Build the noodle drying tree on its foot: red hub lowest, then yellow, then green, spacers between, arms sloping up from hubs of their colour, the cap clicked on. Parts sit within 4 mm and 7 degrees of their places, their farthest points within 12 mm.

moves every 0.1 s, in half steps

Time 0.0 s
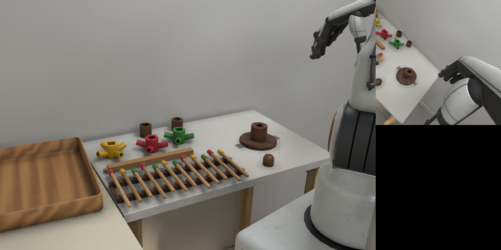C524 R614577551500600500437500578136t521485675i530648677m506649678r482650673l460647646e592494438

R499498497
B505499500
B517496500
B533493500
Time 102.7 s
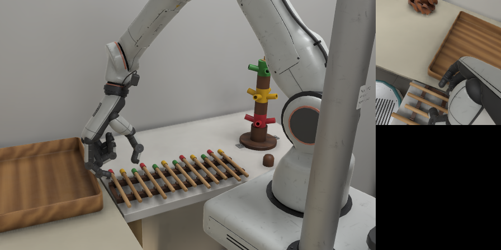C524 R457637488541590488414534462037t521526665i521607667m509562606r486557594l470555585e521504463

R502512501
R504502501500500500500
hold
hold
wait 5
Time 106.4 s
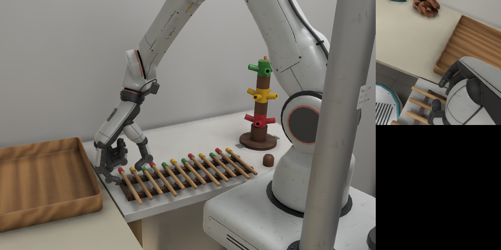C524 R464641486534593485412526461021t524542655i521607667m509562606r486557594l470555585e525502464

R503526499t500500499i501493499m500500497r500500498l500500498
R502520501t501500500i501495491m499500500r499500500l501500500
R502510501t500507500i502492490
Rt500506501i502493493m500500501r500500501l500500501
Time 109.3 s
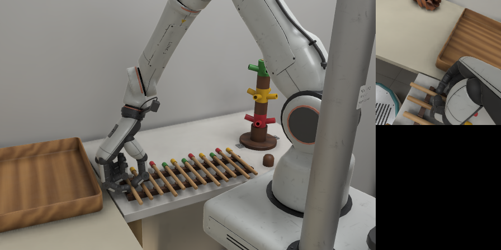C524 R463652486533593485412525461000t525553654i526578656m509562602r486557591l470556582e520507468

Rm500500495r500500496l500501497
Rt501506498i501495498m500500495r500500496l500500497
Rt501505498i501496498m500500496r500500496l500501497
R503490499m500500496r500501496l501501497
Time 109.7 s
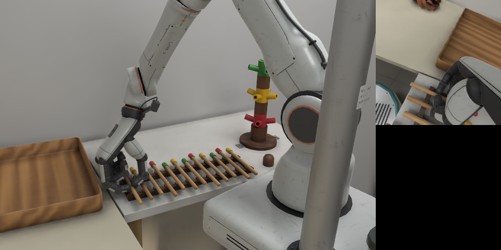C524 R463652486533593485412525461000t525553654i526578657m509561597r486557586l469557578e520507468

R503474499m500500496r500501496l501501497
R504466501499504502500m500500496l500501497
R508468502499508504500m500501497r499501497l500501497
R522474509499516502500
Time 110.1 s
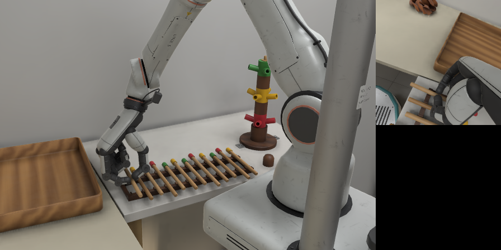C524 R464646486531594483409524465000t524553654i526578657m509562592r486558582l469559574e523504466

R543478517500528500500m500502498r499502498
R561480527499540496500r500502499
R575484534497546491500t501506498i501495498r500502499
R583486536496550486500t501507497i501494497m500500499r500502499l500501499
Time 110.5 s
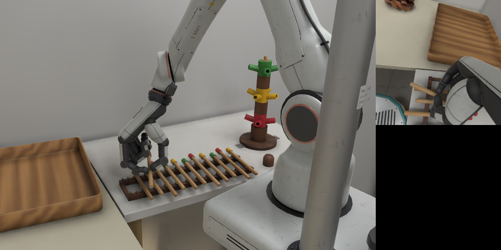C524 R478642492528592472404527494000t525553655i526578657m509564590r486560581l469559573e533498464

R585488537495552484500t501508497i501493497
R585490537495552482500t501508496i501492496r500501499
R586492535495550482500t501509495i501491495
R587494535495550484500
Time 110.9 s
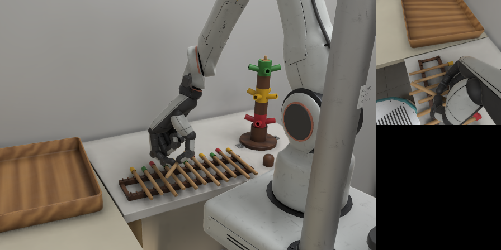C524 R496640499523587457412538530000t525554655i526578657m509564590r486561580l469560573e543495463

R587492535493550483500t501510495
R587492535493552483500
R585492537492552485500
R584494534492550485500
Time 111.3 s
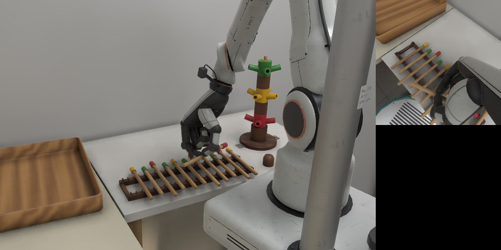C524 R514638507511582444435549558000t525554655i526578657m509564590r486561580l469560573e552493462

R584494534492550485500
R584494532492550485500
R584494532491550487500
R582492534490550486500
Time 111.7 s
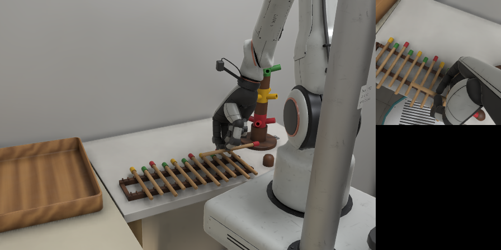C524 R531636513494577437466557574000t525554655i526578657m509564590r486561580l469560573e558492462

R580492533490552486500
R580494533489552488500
R582494532489550488500
R584492534489550488500
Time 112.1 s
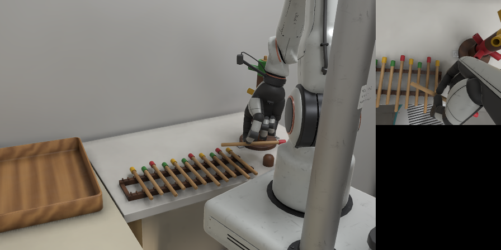C524 R548635521473573437501565576000t525554655i526578657m509564590r486561580l469560573e564493463

R585490537489552488500
R586490541489548488500
R593490550489542488500
R599488560493524489500
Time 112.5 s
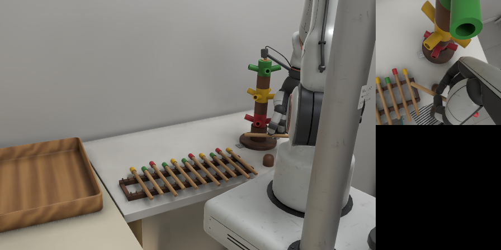C524 R567632531457571444530570565000t525554655i526578657m509564590r486561580l469560573e571495467

R602486571498500487500
R597484578502484486500
R589484578502476488500
R579486568500480487500
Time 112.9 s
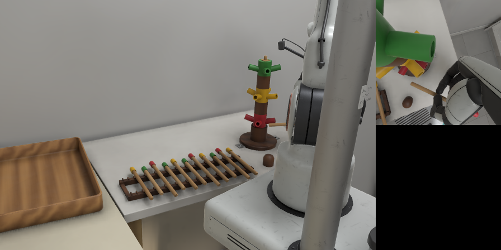C524 R588629547469574440529567568000t524554655i526578657m509564590r486561580l469560573e577501477

R566488556497490489500
R548490540492502491500
R536492526490514493500
R519496512491516495500
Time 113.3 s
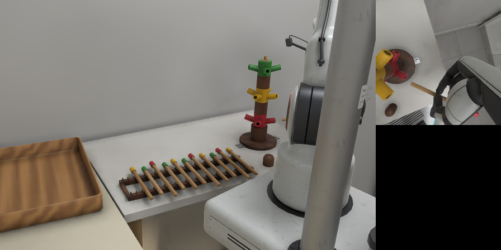C524 R598627555470572437535570562000t524554655i526578657m509564590r486561580l469560573e581508485

R505500506493512496500
R491502503495508496500t501508496i502492496m500501499
R482504505t500505498i501495498r499501499
R482502505500500500500i501496498r499500499
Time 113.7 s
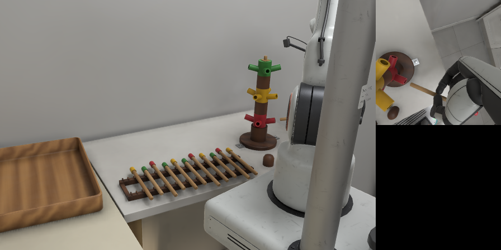C524 R596628556468570436540571558000t524554655i526578657m509564589r486561580l469560572e581510487

Rm500499501
Rr500500501l501499500
hold
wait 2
R499498497
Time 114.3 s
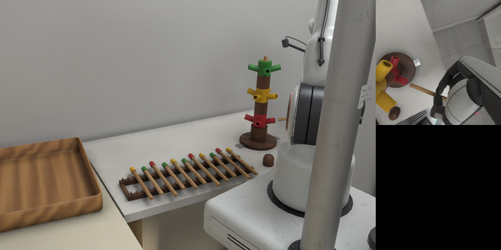C524 R595628556468570437539571558000t524554655i526578657m509563590r486561580l469559573e581510488

R495500496
hold
hold
hold
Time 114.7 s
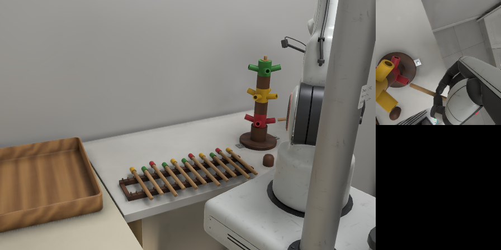C524 R595628556468570437539571558000t524554655i526578657m509563590r486561580l469559573e580510488

R498498499501504498500
R496498501499506497500
R493500502
R491500501
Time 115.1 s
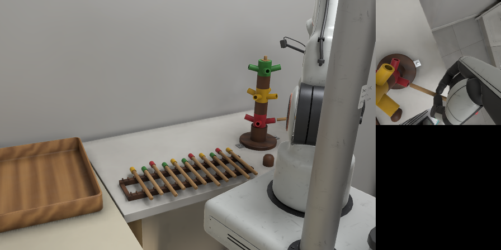C524 R594628557467570437542571557000t524554655i526578657m509563590r486561580l469559573e580510488

R492500500
R492500500
R492500500
R492500500
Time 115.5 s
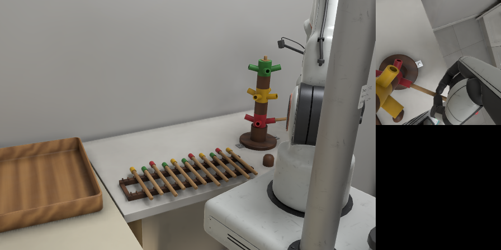C524 R592629557467570437542571557000t524554655i526578657m509563590r486561580l469559573e579511489

hold
hold
hold
R489500501
R480502504501500498500
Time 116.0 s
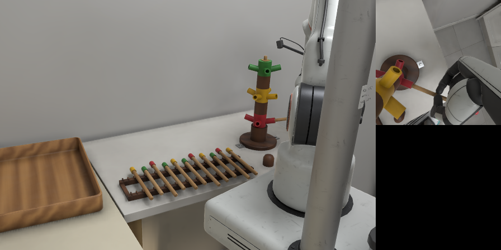C524 R591629557467570437542571557000t524554655i526578657m509563590r486561580l469559573e579511489

R475504507i501495498
R473504506t502506497i501494497r500500499
R475502507501500498500t502507497i501493497
R478502504t502508496i501492496
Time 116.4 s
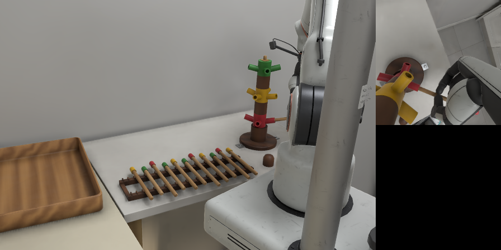C524 R586630559468571437543570557000t523554655i526578658m509563590r486561580l469559572e577511490

R485500502t503509496m500501499
Rt503509495i502490495
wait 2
Rt502505498i501495498
Rt499500500i499500500
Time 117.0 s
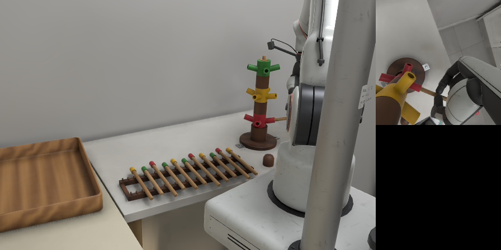C524 R585630559468571437543570557000t523554655i526578658m509564589r486561580l469559572e576511490

Rt500499500i500501500
Rt500498500i500502500
Rt500497500i500503500
Rt500497500i499503500
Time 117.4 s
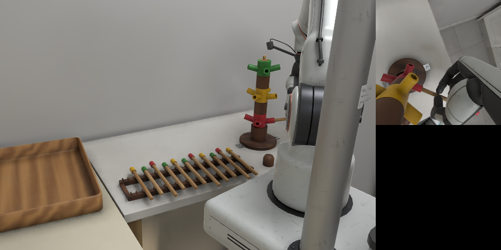C524 R585630559468571437543570557000t523552655i526581658m509564589r486561580l469559572e576511490

Rt501495500i499506499m500498506r500499502l500500503
Rt501497500m500497510r500495505l500498504
Rt501498500i500503499m500497511r500497509l501497509
Rm499500509r500499505
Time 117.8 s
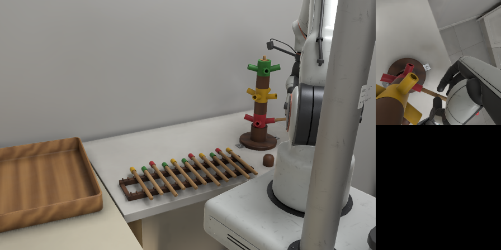C524 R585630559468571437543570557004t524548655i525586657m509561600r486557587l469556579e576511490

Rm499501506r500500503l501500504
Rm500500503r500500503l501500503
Ri500499500m500500503
Rr500500503l500500502
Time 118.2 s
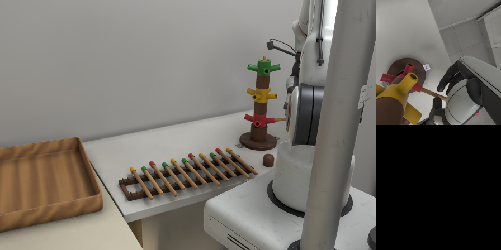C524 R585630559468571437543570557004t524548655i525586657m509561605r486557591l470556583e576511490

R503492503r500500503l500500502
R511482512r500500503
R514476515
R513476512502500501500
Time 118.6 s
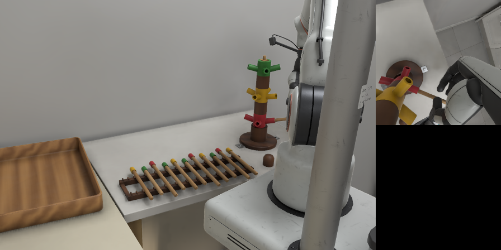C524 R587627562468571437543570557004t524548655i525586657m509561605r486557594l470556585e577512490

R505478504508498500500
R494480492517496499500
R477474474521502500500
R460468454520514504500
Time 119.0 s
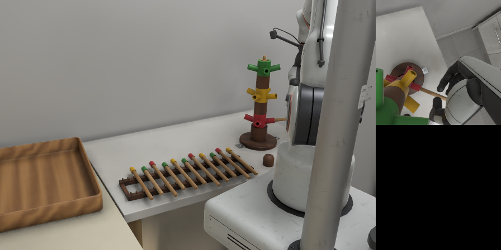C524 R584622560467578446543563565004t524548655i525586657m509561605r486557594l470556585e575505483

R442468432513530506500
R426476414503544509500
R414486404495546511500
R408498405488538511500
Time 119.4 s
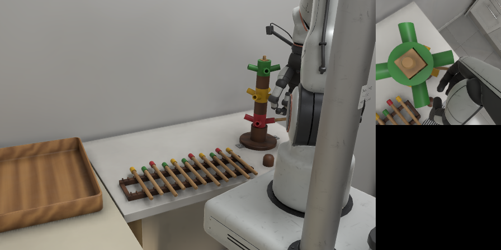C524 R567618542447576461557565551004t524548655i525586657m509561605r486557594l470556585e569493463

R407508415489514509500
R407512427493484508500
R413512442498460508500
R419514452502446507500
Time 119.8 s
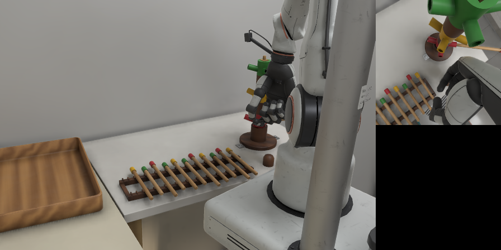C524 R547621527451572452545569557004t524548655i525586657m509561605r486557594l470556585e564490454

R423514459506440508500
R425512464508438509500
R429512465509438511500
R430512468509438511500
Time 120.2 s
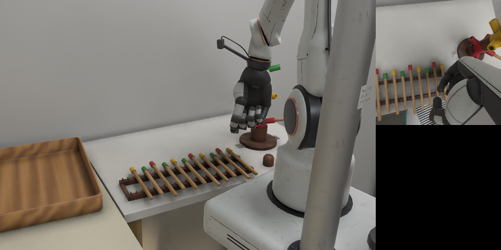C524 R532624518473574438511566574004t524548655i525586657m509561605r486557594l470556585e560489453

R430514468509440513500
R428514467509440513500
R430512468510440514500
R430512468510440514500
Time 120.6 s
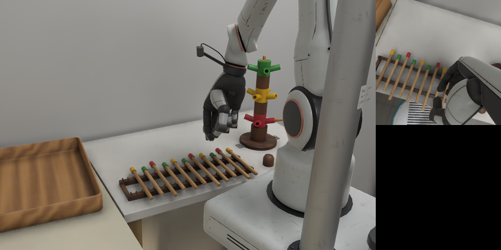C524 R518627511497577436471560574004t524548655i525586657m509561605r486557594l470556585e556490455

R427512465510440516500
R427512467509442518500
R427514467509440518500
R427514465507440517500
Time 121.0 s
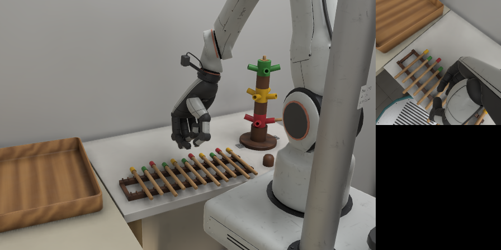C524 R503631504517582445434551556004t524548655i525586657m509561605r486557594l470556585e551491456

R427512465507442517500
R427512465509442519500
R427512465508442521500
R427514465508440521500
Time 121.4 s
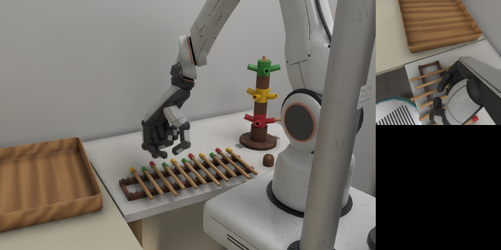C524 R488634497528587460411539523004t524548655i525586657m509561605r486557594l470556585e544493458

R429514465509442519500
R435514467509442519500
R442514470509444518500
R451512474508448515500
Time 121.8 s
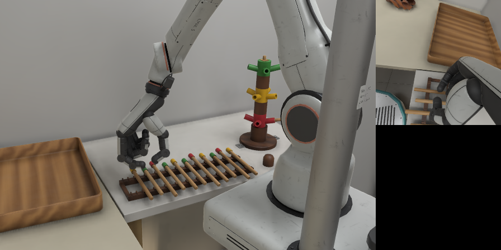C524 R474637491531593480405528485004t524548655i525586657m509561605r486557594l470556585e536496460

R467510479507454511500
R479510487506462508500
R490514493505474506500
R497524497501486503500
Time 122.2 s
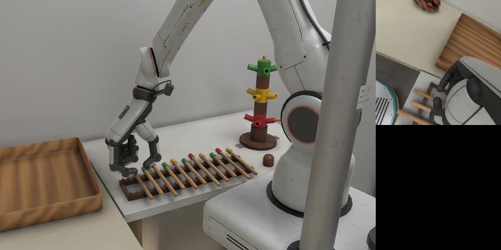C524 R470640489531595493411526463004t524548655i525586657m509561605r486557594l470556585e531498460

R500528500500494500500
R502528501
R502518501
R503508499
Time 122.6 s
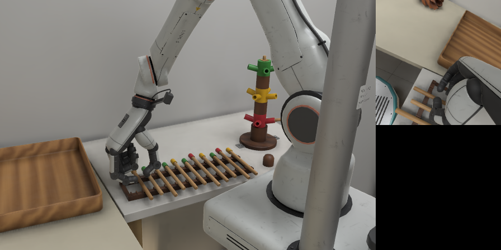C524 R470646489531595493412526461004t524548655i525586657m509561605r486557594l470556585e527501463

hold
hold
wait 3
R504498501
hold
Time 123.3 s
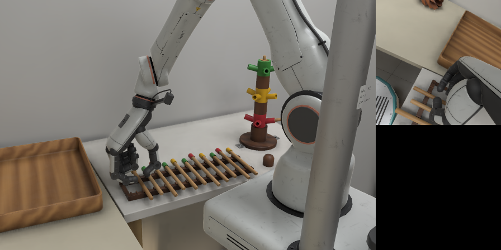C524 R470646489531595493411526462004t524548655i525586657m509561605r486557594l470556585e528501463

hold
hold
R504508499
R506516502501498503500
R506520502
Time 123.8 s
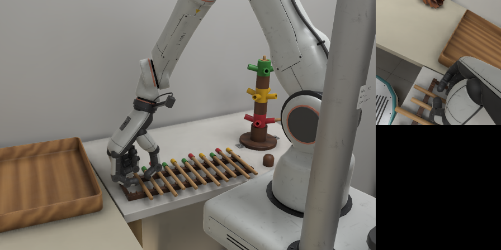C524 R471648489530595494412525461004t524548655i525586657m509561605r486557594l470556585e527501464

R504520499
R504518499
R502512501
R502506501
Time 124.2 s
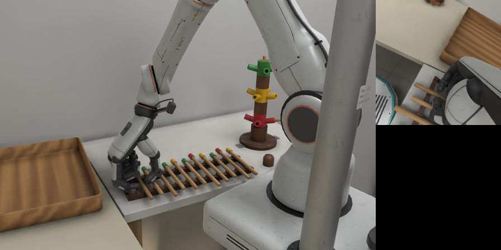C524 R471652489530595494412525461004t524548655i525586657m509561605r486557594l470556585e525503466

R503502499
hold
hold
Rt500505500i500495500
hold
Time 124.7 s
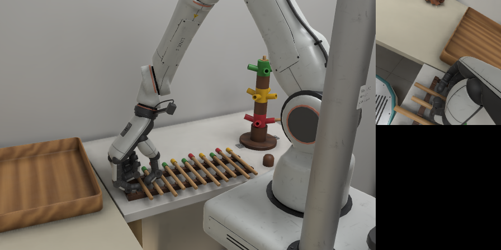C524 R471652489530595494412525461001t524550655i525584657m509561605r486557594l470556585e525503466

Ri500495500
Rt501503500i501495500
Rt501503500i501494500
Rt500503500i501494500
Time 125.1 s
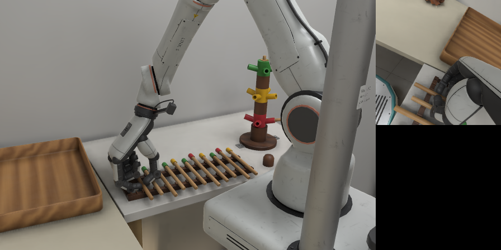C524 R471652489530595494411525461000t525553655i526579658m509561605r486557594l470556585e525503466

Rt500501498i500497497m500500499r500500499l501500499
Rt501505496i501495495m500500496r500500496l501500496
Rt501507496i501493495m500499495
Rt501506497i501495497m500500495r500500496l501500496
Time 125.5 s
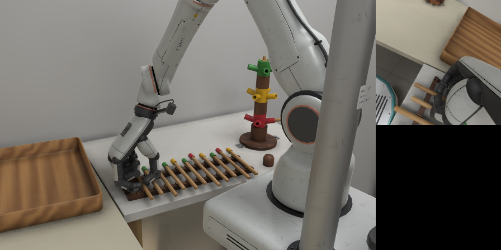C524 R471652489530595494412525461000t524553654i526578656m509561601r486557590l470556581e525503466

Rt501507497i501493497m500500495r500500496l501501496
Rt501508497m500500495r500500496
Ri501492496m500500496r500501496l500501497
Rt501509496m500500496r500501496l500501497
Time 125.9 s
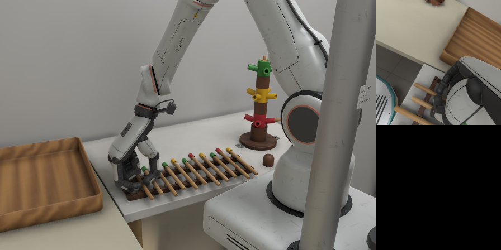C524 R471652489530595494412525461000t524553654i526578656m509561595r486557585l470557577e525503466

R503490499m500500496r500501496l500501497
R503474499m500500496r499501496l500501497
R504464501499504502500
R507464504497508503500m500502498r499502498l500501498
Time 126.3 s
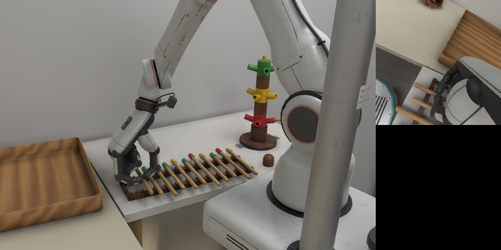C524 R471647489529595493411524463000t524554654i526578656m509561591r486558581l469558574e528501464

R520468508495516503500
R539468516491526501500
R560468523489536496500m500501499r500502499
R577468530488542490500
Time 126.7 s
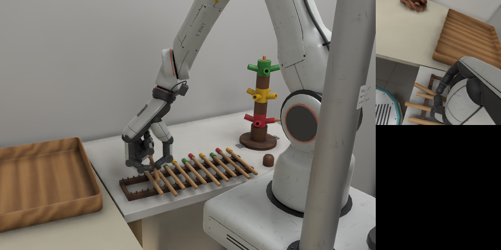C524 R481640493526594480404523482000t524554654i526578656m509564590r486560580l469559573e536497463

R584470532488546486500
R584472532488546486500
R584474532488544484500
R584476532489544482500
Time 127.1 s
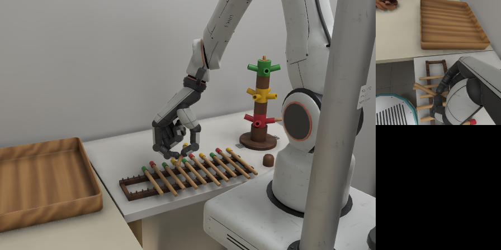C524 R499634499525589462406532513000t524554654i526578656m509564589r486561580l469559573e546493461

R584476532489546482500
R585478530487546481500
R583478530486544483500
R582478532489546482500
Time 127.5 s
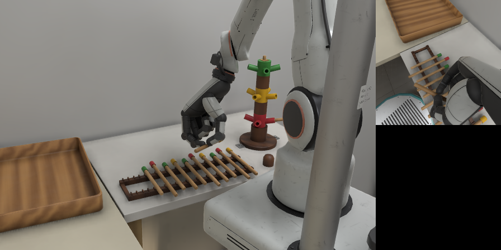C524 R517629505517582446420544541000t524554654i526578656m509564589r486561580l469559573e554492459

R581478529489544482500
R580478527486544483500
R579478529486544483500
R575478527488544484500
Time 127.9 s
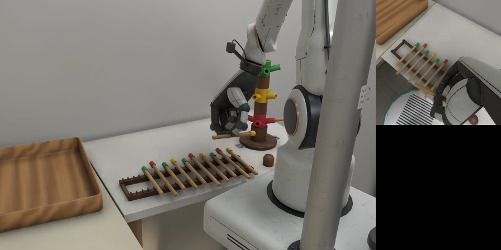C524 R533624511504575434443556560000t524554654i526578656m509564589r486561580l469559573e560491458

R573478527489544482500
R575480527486544483500
R573480529486544483500
R573480529486544483500
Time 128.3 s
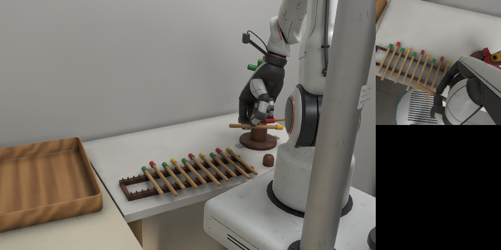C524 R548619516487569429473567569000t524554654i526578656m509564589r486561580l469559573e564491458

R574478531486544483500
R575478534486544485500
R579476543484542483500
R589472557483542480500
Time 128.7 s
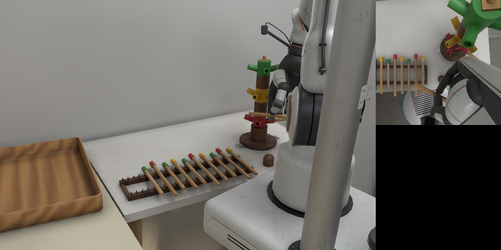C524 R565613525470563429505576565000t524554654i526578656m509564589r486561580l469559573e569492462

R594470569483540480500
R597470578483540480500
R590474576481538480500
R577480563479536481500
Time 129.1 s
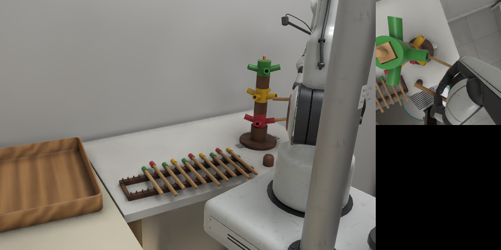C524 R584607541456559432534581548000t524554654i526578656m509564589r486561580l469559573e576499474

R554486542479532485500
R533492523483528488500
R514496510486520491500
R500500506490512497500
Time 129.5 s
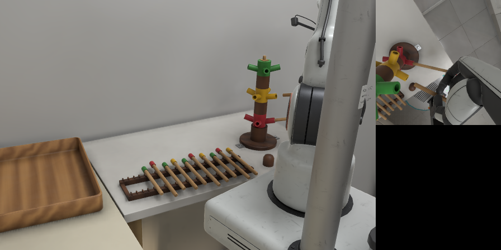C524 R590605546447555435548582530000t524554654i526578656m509564589r486561580l469559573e580505482

R491502508494506498500
R484504510
R483504507
R491502503500500500500
